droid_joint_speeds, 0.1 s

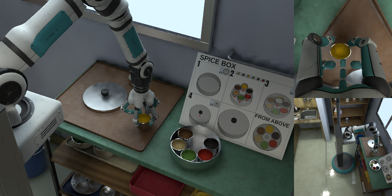R joints 24 54 104 0 21 -99, 513 -197 48, 0 0 -100, 26 97 0, 56, tips 0 -47 147, 33 -11 146, 16 22 108, -20 28 147, -26 -8 108. Torso joints 861. Base. Camera -487 -674 1101, 69 31 -65, 41 -91 0

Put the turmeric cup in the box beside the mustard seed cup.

[0.00, 0.00, 0.00, 0.00, 0.00, 0.00, 0.70, 0.000, 0.000, 0.000, 0.000, 0.000, 0.000, 0.000, 0.000, 0.000, 0.008, -0.011, -0.003, 0.000, 0.000, 0.000, 0.000, 0.000, 0.000, 0.00]
